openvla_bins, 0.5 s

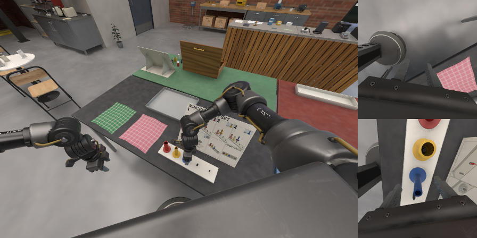R 51 231 741, 0 64 77, 10 -77 64, 85. L -373 236 616, 0 64 77, -24 -75 62, 42. Base. Head -14 50. Camera 796, 0 -64 -77

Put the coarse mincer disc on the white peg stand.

129 75 66 128 128 128 196 128 128 128 128 128 128 98 128 128 128 128 128
